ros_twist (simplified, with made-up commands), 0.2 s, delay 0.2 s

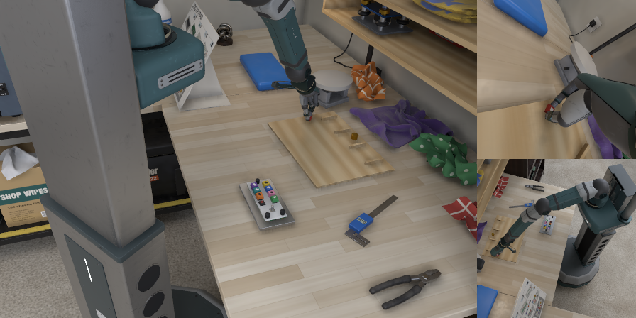R 725 -34 24, 1 -14 -99, 99 13 0, 4, tips 15 31 124, 16 58 126, 6 44 73. Base. Camera -430 -616 761, 64 49 -59, 62 -79 2

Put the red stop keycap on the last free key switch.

twist: {linear: {x: -0.076, y: -0.023, z: 0.091}, angular: {x: 0.00, y: 0.00, z: -0.02}}
gripper: {position: 0.000}
thumb: {thumb_x: 0.000, thumb_y: 0.007, thumb_z: -0.001}
index: {index_x: -0.001, index_y: -0.005, index_z: 0.002}
middle: {middle_x: 0.000, middle_y: 0.000, middle_z: -0.005}
cmd_vel: {linear: {x: 0.000, y: 0.000}, angular: {z: 0.00}}
